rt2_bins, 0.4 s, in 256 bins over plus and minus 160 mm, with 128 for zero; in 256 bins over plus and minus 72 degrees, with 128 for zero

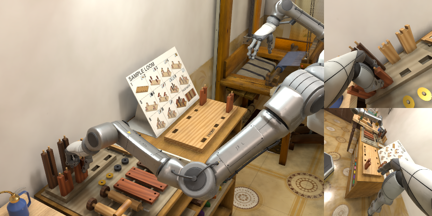R 648 -269 1003, 0 0 -100, 13 99 0, 104, tips 9 -10 133, 26 112 135, 6 113 135, -10 43 72. L 590 736 836, 10 8 -99, -91 -40 -13, 11, tips 16 -35 134, 26 -63 136, 7 -64 135, -11 -43 69. Base. Camera -424 1069 1678, 71 -49 -51, -58 -82 -2

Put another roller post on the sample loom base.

0 128 128 128 128 128 128 0 128 128 128 128 128 128 128 128 128 128 128 128 129 115 164 128 128 128 255 128 127 128 128 129 128 128 129 128 128 128 126 128 128 128
